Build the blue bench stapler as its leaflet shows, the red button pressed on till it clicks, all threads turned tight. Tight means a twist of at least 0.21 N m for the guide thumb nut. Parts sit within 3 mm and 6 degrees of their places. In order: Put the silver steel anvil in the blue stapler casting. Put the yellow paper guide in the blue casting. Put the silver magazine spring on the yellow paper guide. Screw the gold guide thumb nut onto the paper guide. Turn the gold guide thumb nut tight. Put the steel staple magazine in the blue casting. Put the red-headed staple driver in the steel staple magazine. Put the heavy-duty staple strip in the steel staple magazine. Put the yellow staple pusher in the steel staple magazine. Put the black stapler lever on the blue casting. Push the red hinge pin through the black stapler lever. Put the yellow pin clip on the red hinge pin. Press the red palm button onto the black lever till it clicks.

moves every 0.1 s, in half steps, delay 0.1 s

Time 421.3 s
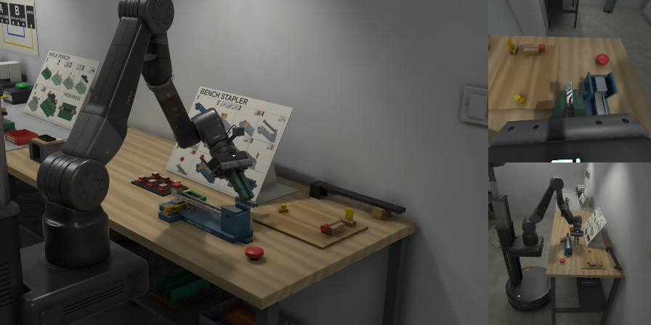C518 R501648639545570444431488429012e438530637

R407486535495502507500
R409488535495502507500
R415490535495504507500
R425494530496504504500
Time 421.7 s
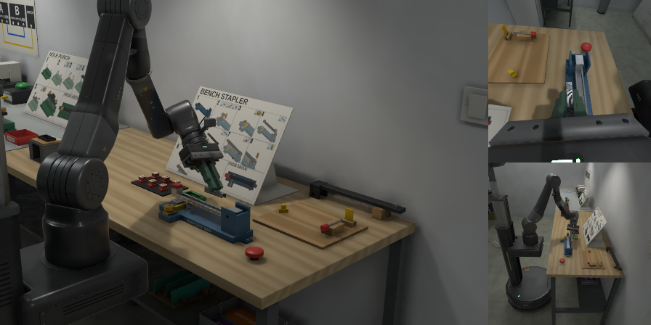C518 R480645647542569441431482430012e426528640

R440500522496502504500
R455504517496502504500
R475506511
R488504505498502502500
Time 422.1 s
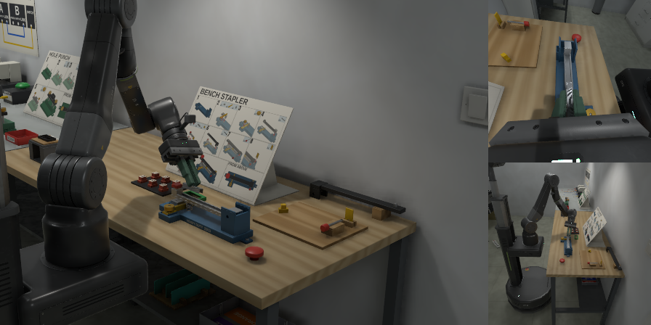C518 R468645652539569439430478432012e421529643

R494504501
hold
hold
hold
